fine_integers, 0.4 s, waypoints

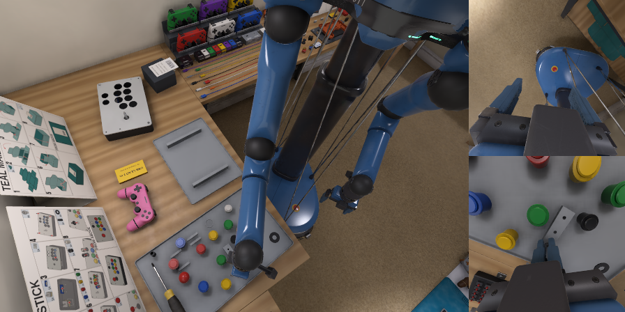R 586 -42 810, 0 0 -100, -97 -23 0, 8. L 180 216 710, 0 0 -100, 0 -100 0, 94. Base. Camera 709 -83 1734, -45 -15 -88, -45 89 8
58645,-4158,81009,24599,-19503,46,848,17967,21625,71006,31415,6,-7,9400,0,0,0

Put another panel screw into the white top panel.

58664,-4155,81476,24596,-19509,49,7,17982,21642,70998,31415,7,-5,9400,11,15,2
